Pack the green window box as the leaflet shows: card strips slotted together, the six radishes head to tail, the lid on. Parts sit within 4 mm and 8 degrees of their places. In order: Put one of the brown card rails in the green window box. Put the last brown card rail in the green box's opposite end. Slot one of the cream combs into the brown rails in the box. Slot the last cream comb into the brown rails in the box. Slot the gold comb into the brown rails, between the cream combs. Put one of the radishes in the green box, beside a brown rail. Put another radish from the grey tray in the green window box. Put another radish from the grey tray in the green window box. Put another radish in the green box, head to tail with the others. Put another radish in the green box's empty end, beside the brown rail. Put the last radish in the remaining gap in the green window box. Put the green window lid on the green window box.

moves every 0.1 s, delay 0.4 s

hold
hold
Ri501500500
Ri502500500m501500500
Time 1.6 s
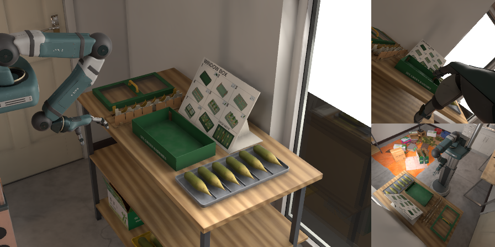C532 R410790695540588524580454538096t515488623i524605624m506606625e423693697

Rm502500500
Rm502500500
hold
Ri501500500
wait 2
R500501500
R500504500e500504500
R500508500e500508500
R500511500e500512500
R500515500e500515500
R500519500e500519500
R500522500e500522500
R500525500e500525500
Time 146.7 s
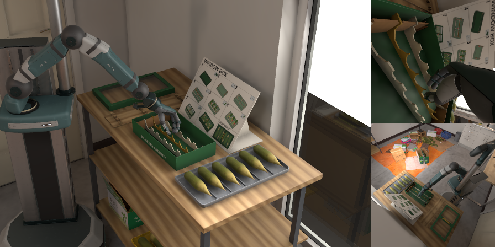C532 R488813740524586454580509559016t515531625i524562626m507563626e390705745

R475493464521540512500
R473494464519541512500
R473495464518542512500
R473495464517543511500
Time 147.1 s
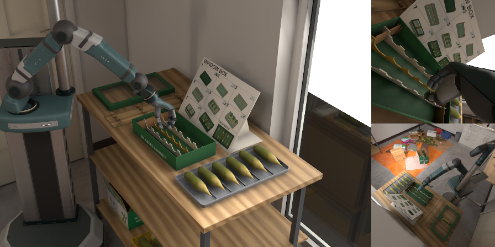C532 R481804732502595469594509534016t515531625i524562626m507563626e383698742

R473495464515543511500
R472496464514543511500
R471496465512543511500
R470496466511544511500
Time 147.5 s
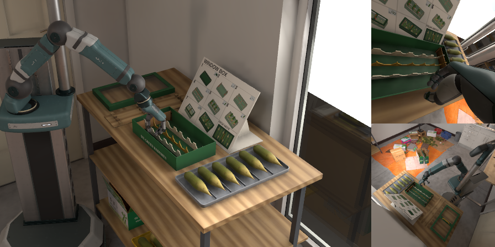C532 R467801718475596510593527473016t515531625i524562626m507563626e380696735

R470496467510544511500
R470497467508544512500
R470499467507545513500
R469503468506545513500
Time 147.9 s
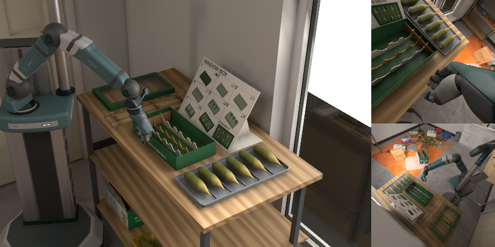C532 R456799705478587544555548432016t515531625i524562626m507563626e377695728

R469505470505544514500
R470505471504544515500
R471505472503544516500
R470506473501543517500
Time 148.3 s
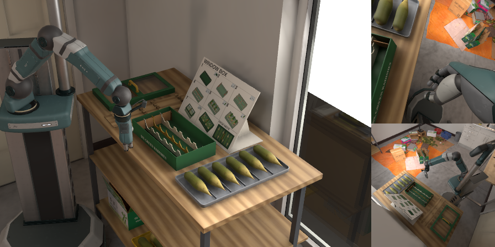C532 R445797693497579561502561421016t515531625i524562626m507563626e374695721

R471505473500543518500
R472505473499543520500
R473505473499542521500
R473505472498541522500
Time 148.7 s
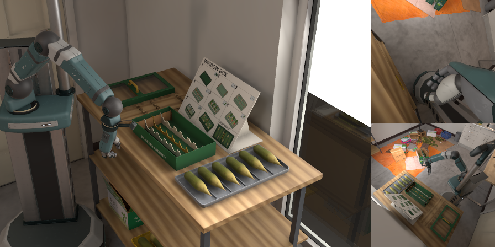C532 R431799679522578558436557448016t515531625i524562626m507563626e372698713

R473504472497540524500
R473505472497539525500
R476505474496535525500
R480504477496529522500
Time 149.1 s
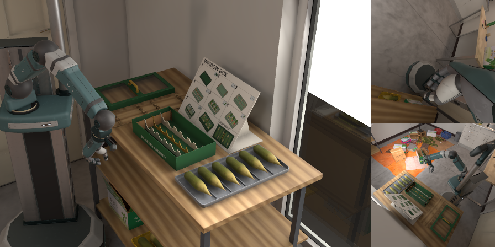C532 R419802666529587540405533499016t515531625i524562626m507563626e372703704

R486503485497520516500
R494501494
R500500499500502502500
R501500501
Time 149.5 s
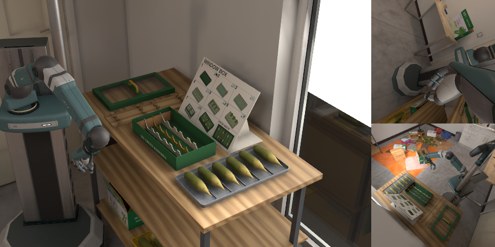C532 R407804653513596523413501549016t515531625i524562626m507563626e373714693

hold
hold
hold
R501500501
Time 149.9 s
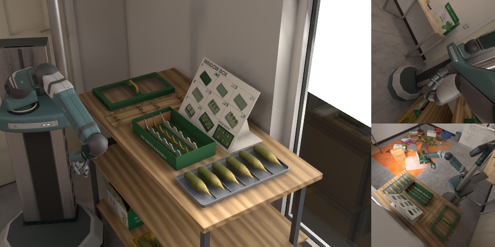C532 R404804650506598520420493560016t515531625i524562626m507563626e373720689

hold
hold
hold
B502500502
B508500506
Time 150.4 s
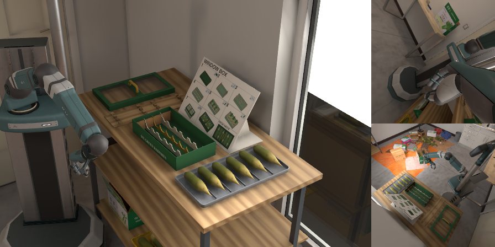C532 R404804650506598520420493559016t515531625i524562626m507563626e374720689

B518500512
R501501499500500500500 B528500518
R501501498 B537501524
B544501530
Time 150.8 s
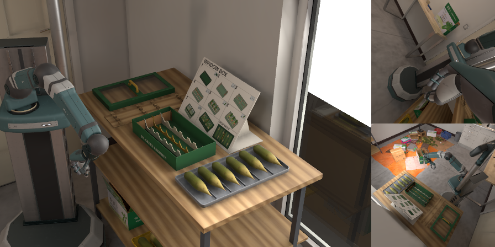C532 R405804651506598520420493559016t515531625i524562626m507563626e374720689

R500500500 B552502535
B558502538
R501500500 B563502542
B567503544
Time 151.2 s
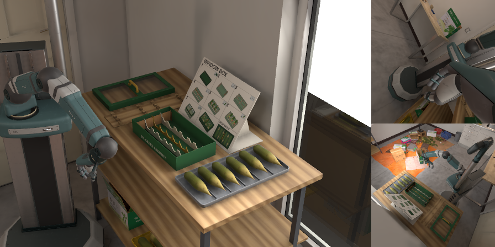C532 R414804643505598520416493554016t515531625i524562626m507563626e379720681

B570503548
B571503548
B571503547
B570503547
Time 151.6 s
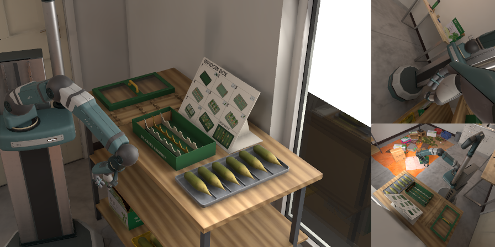C532 R431804629502598521410493544016t515531625i524562626m507563626e391720664

B567503545
B563503543
B557502538
B551502533
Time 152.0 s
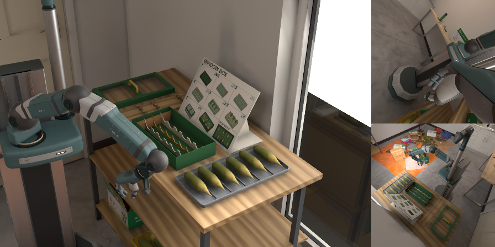C532 R454804616499598521405493531016t515531625i524562626m507563626e410720645

B544502529
B536501524
B527501517
R498499499 B518501511
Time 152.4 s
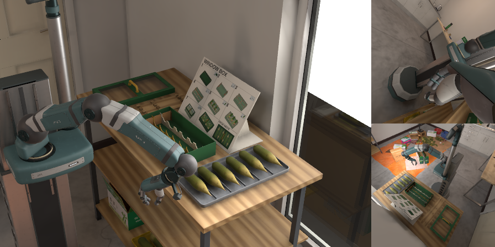C532 R473804609497598520402493520016t515531625i524562626m507563626e429720631

B508501506
B504501506
B506501516
B512501530
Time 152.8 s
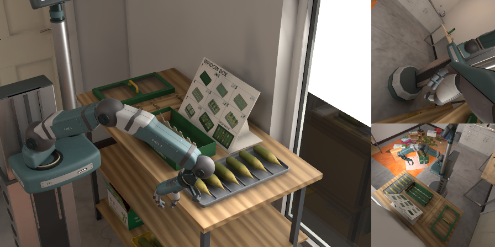C532 R487804604495598520401493512016t515531625i524562626m507563626e440720623

R502501501 B518501541
B523502550
B527502558
B530502563
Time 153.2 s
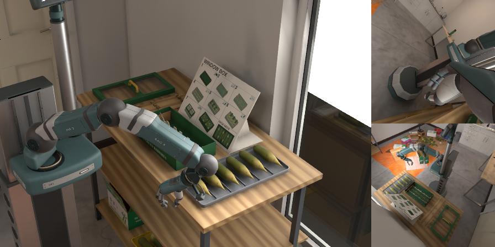C532 R490804606495598520401493509016t515531625i524562626m507563626e443720622

B533502568
B535503575
R500500501 B536503578
B535503576
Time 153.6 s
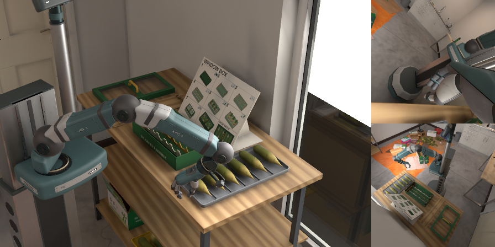C532 R504804620491598519401493493016t515531625i524562626m507563626e454720628

R500500500 B533503572
B531503568
B528502560
B524502551
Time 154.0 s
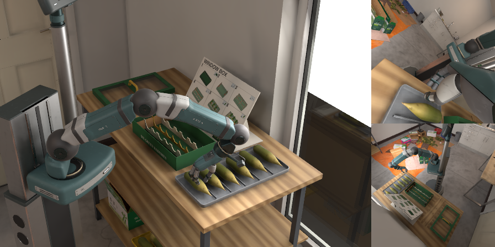C532 R520804642487598516405493470016t515531625i524562626m507563626e469720638

B519501541
B514501531
R500500499 B508501519
R500500498
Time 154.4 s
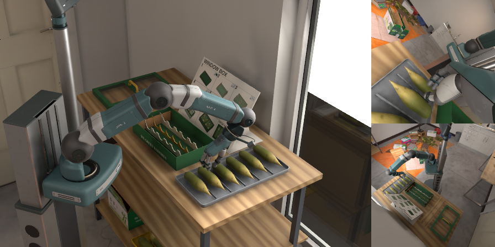C532 R528804662485598514412493454016t515531625i524562626m507563626e480720650

hold
hold
hold
hold
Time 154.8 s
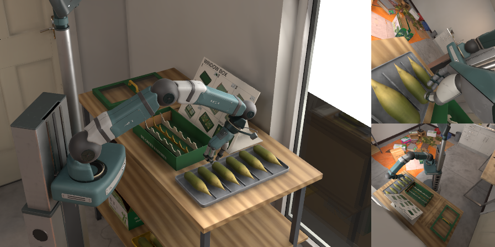C532 R532804672483598512416493445016t515531625i524562626m507563626e485720657

hold
hold
hold
hold
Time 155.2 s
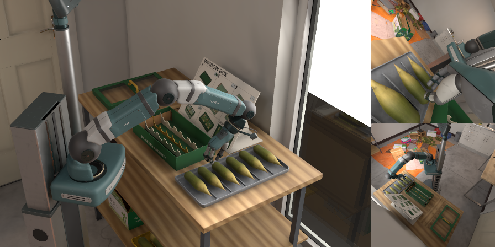C532 R531804672483598512416493446016t515531625i524562626m507563626e484720656

R490501494502500497500t500494500i500507500m500506500
R478502487504500494500t500483500i500517500m500517500
R466502480505499492500
R460503476506499490500
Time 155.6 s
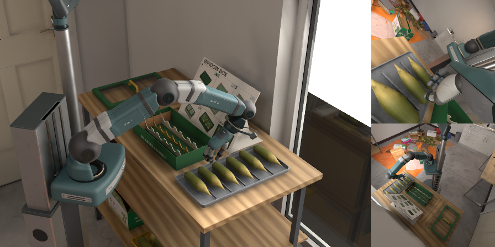C532 R531804673483598512417493445016t515531625i524562626m507563626e484720657

R462503477506499490500
R467502482505499492500
R480502490502500496500
R492501496501500499500
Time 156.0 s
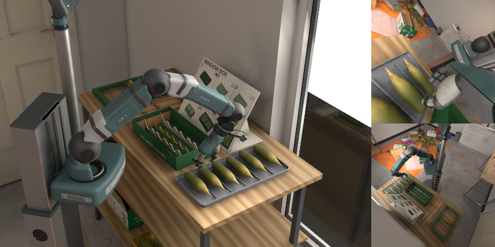C532 R521806667492598518417504444046t515517625i524577626m507578626e477708653

R498501500500500500500
hold
hold
hold
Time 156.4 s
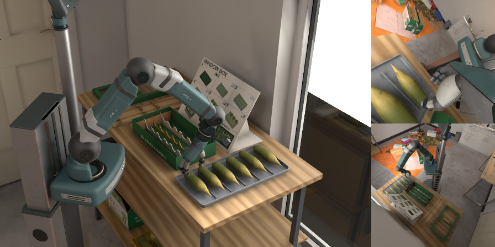C532 R511807660502597524418516444050t515514625i524579626m507580626e465694647

hold
hold
R500499499
R501500499
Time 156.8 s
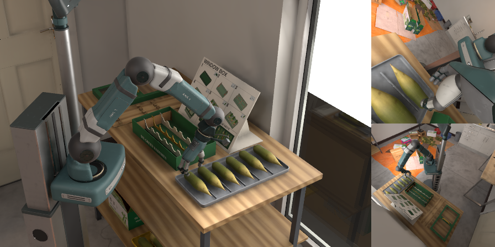C532 R510807660503597524418516444050t515514625i524579626m507580626e465694647

R501500499
hold
hold
R500510500
R500520501
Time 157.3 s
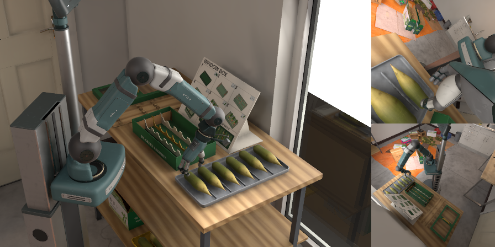C532 R510807660502597524418516445050t515514625i524579626m507580626e465694647

R501525501
R502524501499501500500
R502520501
R502515501500500499500
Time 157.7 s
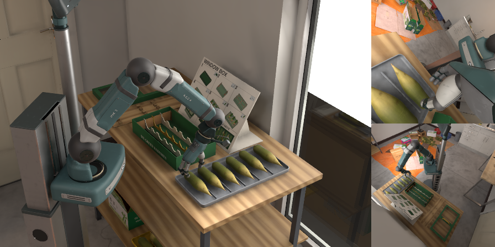C532 R510808660503597524418516445050t515514625i524579626m507580626e466695647

R502512501
R502511501
R502508501
hold
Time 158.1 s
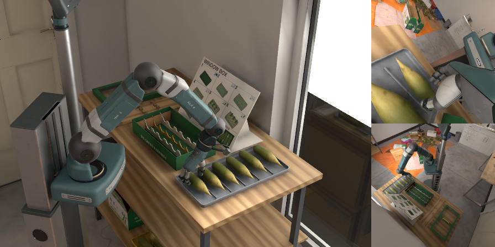C532 R511819661502597523418515445050t515514625i524579626m507580626e471700649

hold
hold
Rt500507500i500495500m500494500
hold
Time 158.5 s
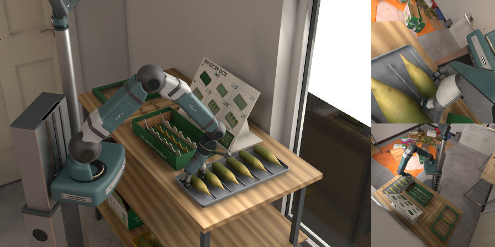C532 R512823661503597523418516445050t515514625i524579626m507580626e473702650

Ri500494500m500494500
Rt500505500i500494500m500494500
Rt500500499i500499500m500497500
Rt500506499i500498499m499498499
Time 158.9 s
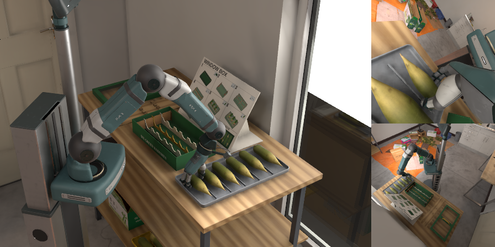C532 R512823661503597523418516445048t515516625i524578626m507579626e473702650

Rt501512498i499496499m499497498
Rt501516497i499493499m500495498
R500495499t501514497
R500486499i499492498m500493498
